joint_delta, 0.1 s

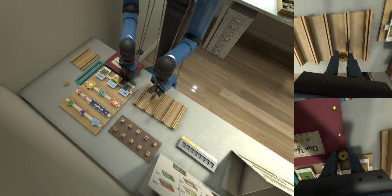R joints -42 4 99 0 -103 36, 364 40 42, 0 1 -100, -10 100 1, 32. L joints 7 -11 123 0 -111 166, 353 252 85, 0 0 -100, -12 -99 0, 24. Torso joints 726. Base. Camera 729 433 788, -39 -25 -89, -67 74 8

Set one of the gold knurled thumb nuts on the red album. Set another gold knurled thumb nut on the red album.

R499501498498500209500 L500500500500500500476 B500500500
